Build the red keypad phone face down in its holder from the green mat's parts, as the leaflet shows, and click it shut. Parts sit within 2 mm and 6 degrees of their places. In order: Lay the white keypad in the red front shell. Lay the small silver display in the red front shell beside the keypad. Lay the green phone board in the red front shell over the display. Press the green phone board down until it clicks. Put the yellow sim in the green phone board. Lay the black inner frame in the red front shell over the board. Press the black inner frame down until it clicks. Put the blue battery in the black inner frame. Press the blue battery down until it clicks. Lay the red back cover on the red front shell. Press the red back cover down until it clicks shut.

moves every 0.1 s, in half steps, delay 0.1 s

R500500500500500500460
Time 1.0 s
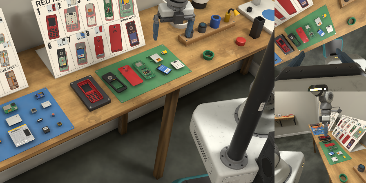C546 R544718531500600500598500522110e612620481

R500506511500496500460
R500518526503488501460
R500532548503480501500
R503546566505472502460
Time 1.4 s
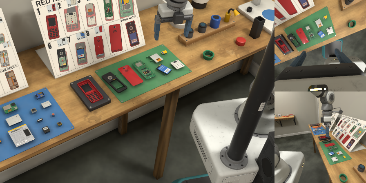C546 R544721536499600501596500529091e609620484

R503552578505468502460
R502556581507466501466
R502548570505470502500
R502536553505476502500
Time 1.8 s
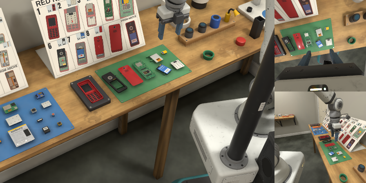C546 R544732551497600504587500550055e601623494

R500520532503486503500
R499508513503494501500
hold
hold
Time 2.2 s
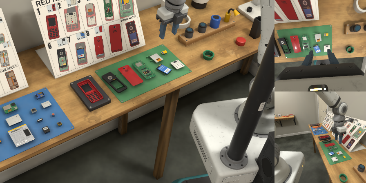C546 R544735556496600505583500555048e599624497

hold
R513522499491500495500
R525544499482500488500
R537568500474500483500
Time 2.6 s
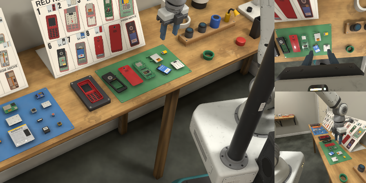C546 R546739555500600500583500555048e597625500

R540576499470500480500
R544582497468500478500
R540580497468500480500
R527572498480500487500
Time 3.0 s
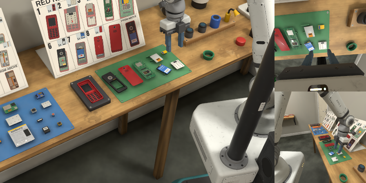C546 R555755555514597479583500555048e588634515

R513558499
R504534499
hold
hold
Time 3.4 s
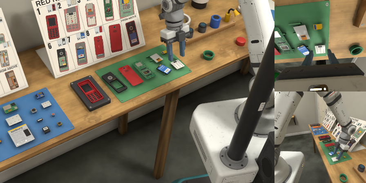C546 R556763555517595475583500555048e585638521

hold
hold
R501516502
R501530502
R499534503
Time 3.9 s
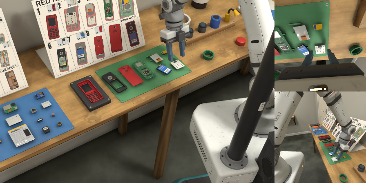C546 R556764555517596476583500555048e584639522

R500524500
R500512500
hold
hold
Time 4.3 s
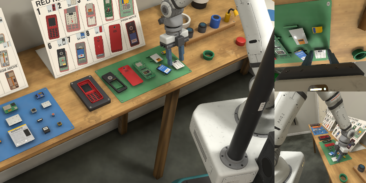C546 R556769556517596476583500555048e583641524

R500500500500500500497
hold
hold
R499498498500500500497
R499498498500500500497
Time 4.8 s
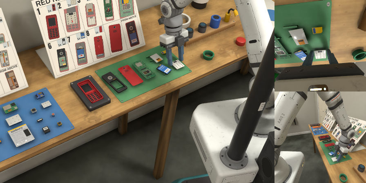C546 R556769556516596476583500555044e583641524

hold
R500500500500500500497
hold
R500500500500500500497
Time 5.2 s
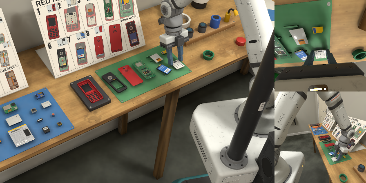C546 R556769555517596476583500555039e583641524

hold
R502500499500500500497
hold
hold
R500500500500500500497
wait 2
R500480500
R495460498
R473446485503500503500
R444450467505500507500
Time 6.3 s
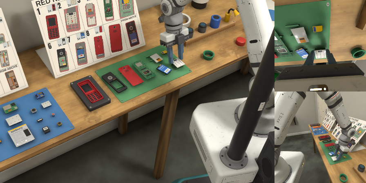C546 R555764555516596476583500555039e584638520

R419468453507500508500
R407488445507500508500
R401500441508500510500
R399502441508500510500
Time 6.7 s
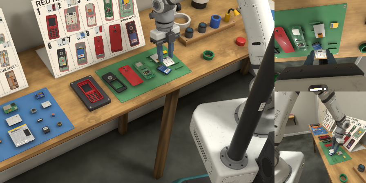C546 R539758545512597481583501555039e580635511

R399500441508500510500
R399502441508500510500
R399502441509500512500
R400500443509498512500
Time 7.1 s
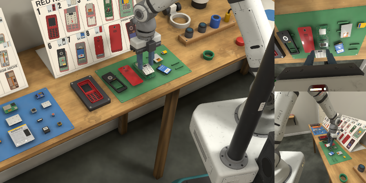C546 R519759533506599487583503556039e572637504

R400500443508498510500
R399502441508500510500
R399500441508500510500
R399500441509500512500
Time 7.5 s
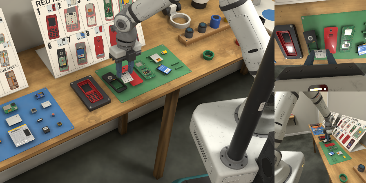C546 R498759521499600493582505556039e563640497

R399500441509500512500
R404502443508500510500
R425508457507500508500
R450514471
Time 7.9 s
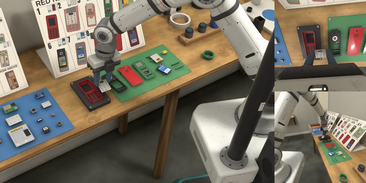C546 R479759509493600499582507557039e555646491

R475512486
R491504495501500502500
hold
hold
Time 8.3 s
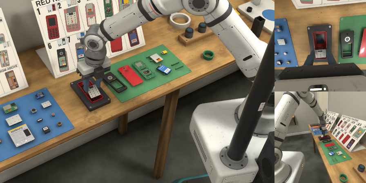C546 R474761507491600501582507557039e553647490

hold
R500508500495498498500
R499516498491498495500
R497522499
